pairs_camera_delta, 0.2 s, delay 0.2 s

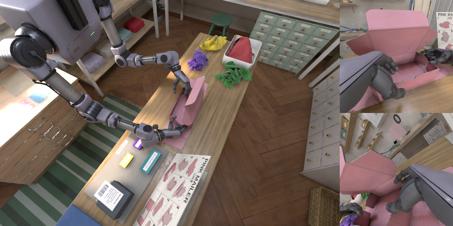R 64 46 896, 44 -69 57, 88 45 -13, 39, tips 15 9 125, 24 82 126, 5 44 74, -11 40 66, -27 38 59. L 64 -128 973, -17 88 44, -90 -32 30, 50, tips 15 -14 124, 23 -79 125, 5 -79 125, -14 -80 122, -35 -80 109. Base. Camera 1669, -2 -50 -87

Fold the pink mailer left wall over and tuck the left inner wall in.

R: position x=-1 y=+2 z=+6 rotation rx=+0.4 ry=-1.1 rz=+0.5 grip=-16 thumb thumb_x=+0 thumb_y=+9 thumb_z=-1 index index_x=-1 index_y=-8 index_z=-1 middle middle_x=+0 middle_y=+0 middle_z=-5 ring ring_x=+0 ring_y=+0 ring_z=-5 little little_x=+0 little_y=+0 little_z=-4 | L: position x=-6 y=-11 z=-48 rotation rx=-1.3 ry=+7.1 rz=+2.5 grip=+1 thumb thumb_x=+0 thumb_y=+0 thumb_z=+0 index index_x=+0 index_y=+0 index_z=+0 middle middle_x=+0 middle_y=+0 middle_z=+0 ring ring_x=+0 ring_y=+0 ring_z=+0 little little_x=+0 little_y=+0 little_z=+0 | base forward=+0 left=+0 turn_left=+0.0
